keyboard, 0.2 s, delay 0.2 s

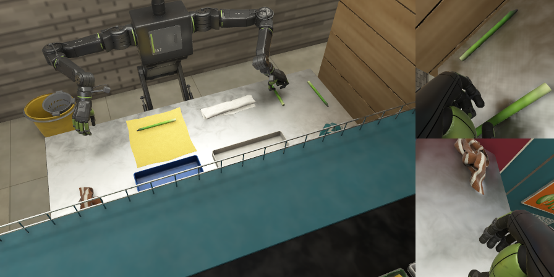R -558 1197 1062, -1 100 -1, -17 -2 -98, 42, tips 15 18 125, 21 75 126, 4 75 125, -13 76 122, -27 78 109. L 336 1277 1384, 0 100 1, -97 0 -26, 13, tips 18 -27 106, 17 -67 108, 7 -44 74, -10 -40 66, -21 -39 59. Base. Camera 2164, -2 77 64, 100 2 0

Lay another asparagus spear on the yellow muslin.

L> a1 s1
